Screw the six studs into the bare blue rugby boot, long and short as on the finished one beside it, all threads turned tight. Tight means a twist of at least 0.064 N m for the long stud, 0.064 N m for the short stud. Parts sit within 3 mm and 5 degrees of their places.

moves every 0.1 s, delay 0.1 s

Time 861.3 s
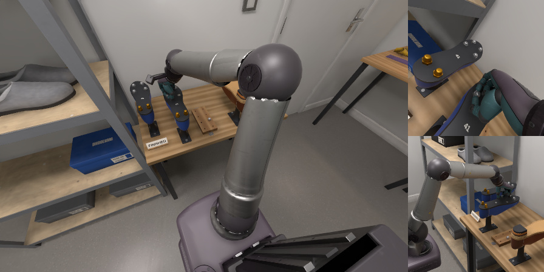C553 R461614392501600499442502581005t517533605i518561607m507544568r490540561l479540555e529535304

R502499497502560501500m500500497r500501497l500501498
R502499497502563500500
R502499497502567499500
R501499497502570499500t500506498i501491496m500501498r500501499l500501499
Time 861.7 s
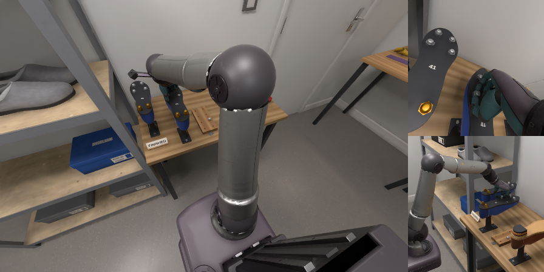C553 R462614391500600498502502600005t518533605i518561608m507544565r490541557l479541552e517533298

R501499497502558499500t500503499i501496498m500500499
Rt500499500i500501500m500500501r500500501l500500501
R501499498501501499500t500497500i500503500r500499501l500499501
R502499499500467500500t499495500i499505500
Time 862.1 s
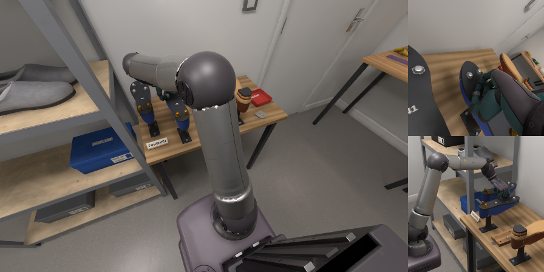C553 R462614391500600500562500579005t518533606i519561608m507544564r490541557l478542551e505538304

R502499500500445500500t500496500
R502499501500437500500
R501499501501436500500t500499500m500499504r500500503l501499502e541490489
R500499501501439500500m500500506r500500504l501499504
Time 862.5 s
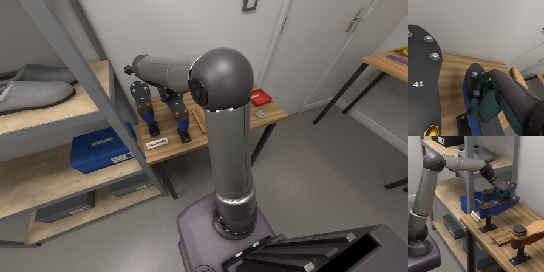C553 R462614391500600499522501598012t518528606i518566608m507544565r490541558l478541552e513534299

R501498501501442501500t499499501m500500506r500499504l500499503
R500498501501444501500m500500505r500500502
R500498502501445501500r500500502l500500502e547512530
R500498502501444502500r500500502
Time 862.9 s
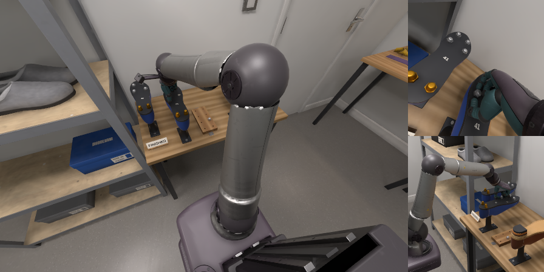C553 R462615391501600498465502593013t518527606i518566608m507544571r491540562l478540556e525533301

R500497502501439502500
R500497501500435502500t500505500i500496500m500500501r499500503l501499503
R501496501500447502500
R502497501500465503500i500495500
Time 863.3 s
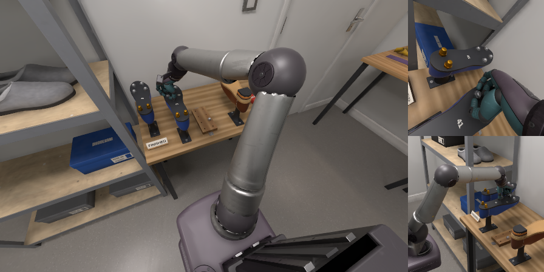C553 R461615392502600500411502546012t517528607i518565608m507543573r490540564l479539558e540542316

R501497500500482502500t500498499i500495500
R501499499i501495500
Rt500499499i500499499
Rt501504498i501496497m500500499r500501498l500501498
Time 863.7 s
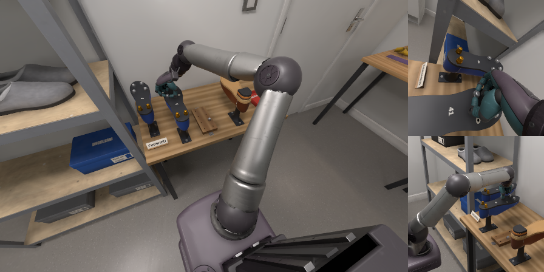C553 R461614392500600500401500517008t517529606i518561608m507543574r490540566l479539560e546549324

Rt501509497i501493495m500500497r500500497l501500497
Rt501508497i502492496l501500497
R501499499500503500500t501508498i502491496m500500497r500500497l501500497
R501500499500521500500i502490496m500500497r500500497
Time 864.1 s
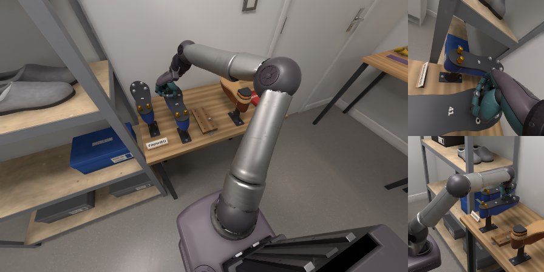C553 R461614392500600500401500516005t518532605i518561607m507543571r490540564l479539557e546549324

R501501498500543500500i501490495m500500497l500500498
R502501498500557500500m500500497r500500497l500500498
R502501498501561500500t500508497m500500497l500500498
R502501498501559501500
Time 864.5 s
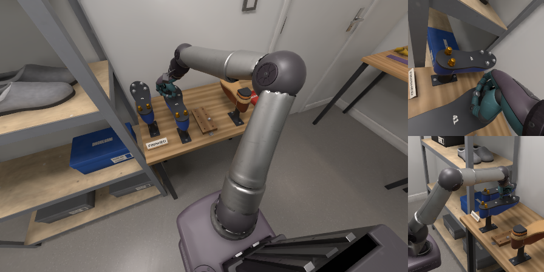C553 R461614392501600499413501549005t518532606i518560608m507543568r490540561l479539555e540541315

R502501497501557501500m500500497r500501497l500501498
R502500497501555501500
R502500497501556501500e461495481
R502500497502559500500m500501498r500501499l500501499
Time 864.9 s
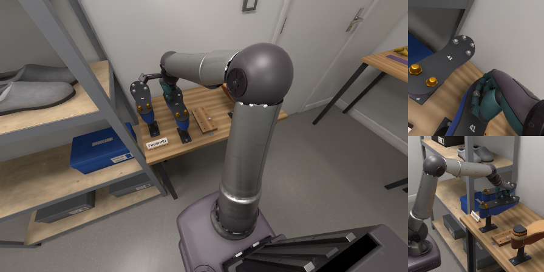C553 R462614392500600499459502591005t517533606i518561608m507544565r490540558l478540552e524533300

R502500497502563500500
R501500497502567499500
R501500497502566499500t500505498i501492497
R501499497502549499500t500501499i500498499
